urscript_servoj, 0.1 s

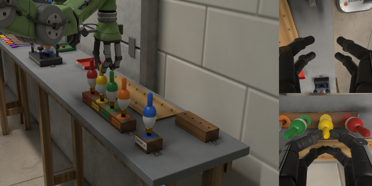R joints -30 -9 63 54 126 140 67, 454 22 140, -1 0 -100, 0 100 0, 6, tips 18 -10 145, 18 13 145, -18 4 143, -18 -5 143. L joints 7 -40 79 77 112 158 97, 395 238 177, 0 0 -100, -99 13 0, 42, tips 19 29 147, 18 -29 147, -18 -29 146, -18 29 147. Torso joints 844. Base. Camera -74 -1001 500, 50 79 -36, 85 -53 2
servoj([-0.5283, -0.1522, 1.1042, 0.9462, 2.2069, 2.4420, 1.1612]) # right
rq_move(242) # right
set_thumb([0.018, -0.010, 0.145]) # right
set_index([0.018, 0.013, 0.145]) # right
set_middle([-0.018, 0.004, 0.143]) # right
set_ring([-0.018, -0.005, 0.143]) # right
servoj([0.1269, -0.6977, 1.3808, 1.3499, 1.9480, 2.7492, 1.6881]) # left
rq_move(170) # left
set_thumb([0.019, 0.029, 0.147]) # left
set_index([0.018, -0.029, 0.147]) # left
set_middle([-0.018, -0.029, 0.146]) # left
set_ring([-0.018, 0.029, 0.147]) # left
set_torso([0.844])
set_base([0.000, 0.000, 0.0000])

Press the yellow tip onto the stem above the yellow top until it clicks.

servoj([-0.5322, -0.1650, 1.1117, 0.9578, 2.2010, 2.4437, 1.1616]) # right
rq_move(255) # right
set_thumb([0.018, 0.022, 0.125]) # right
set_index([0.018, -0.032, 0.112]) # right
set_middle([-0.018, -0.032, 0.114]) # right
set_ring([-0.018, 0.031, 0.115]) # right
servoj([0.1272, -0.7044, 1.3840, 1.3544, 1.9472, 2.7502, 1.6869]) # left
rq_move(171) # left
set_thumb([0.019, 0.030, 0.146]) # left
set_middle([-0.018, -0.028, 0.146]) # left
set_base([0.000, 0.000, 0.0003])
